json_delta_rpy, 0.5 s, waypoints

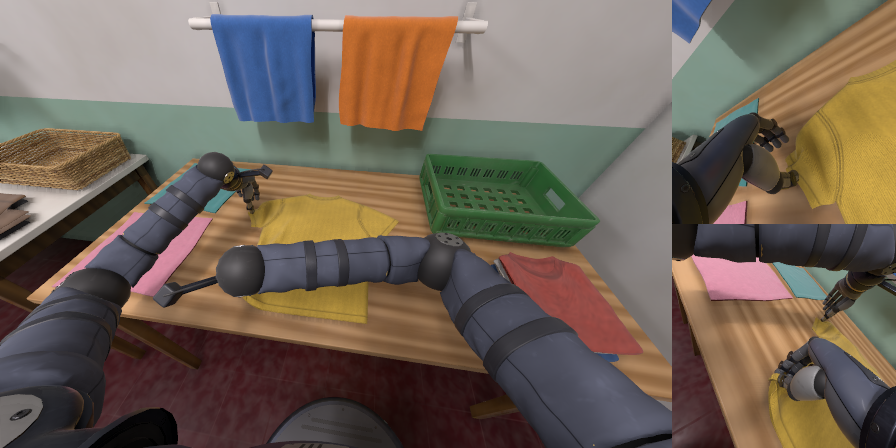R 359 257 40, -4 10 -99, 82 57 2, 0, tips 14 50 121, 22 58 127, 4 51 124, -12 48 122, -28 49 109. L 643 349 45, 3 1 -100, -97 -23 -3, 45, tips 14 -17 125, 22 -77 125, 4 -77 125, -13 -77 122, -28 -78 110. Base. Head 8 45. Camera 131 12 503, 70 10 -71, 14 -99 0

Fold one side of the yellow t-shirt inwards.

{"right": {"thumb": {"thumb_x": 3.0, "thumb_y": 7.8, "thumb_z": -3.1}, "index": {"index_x": -2.1, "index_y": -14.1, "index_z": -5.2}, "middle": {"middle_x": 0.3, "middle_y": -3.0, "middle_z": -1.6}, "ring": {"ring_x": 0.0, "ring_y": 0.2, "ring_z": -0.7}, "little": {"little_x": 0.1, "little_y": 0.4, "little_z": 0.0}}, "left": {"position": {"x": -1.2, "y": -0.3, "z": -13.1}, "thumb": {"thumb_x": 0.5, "thumb_y": 0.0, "thumb_z": 0.0}, "index": {"index_x": -0.8, "index_y": 0.1, "index_z": 0.8}, "middle": {"middle_x": 0.0, "middle_y": 1.0, "middle_z": 0.0}, "ring": {"ring_x": 0.2, "ring_y": -0.2, "ring_z": 0.3}, "little": {"little_x": 0.2, "little_y": 0.6, "little_z": -0.1}}, "base": {"forward": 0.2, "left": 0.0, "turn_left": 0.0}}
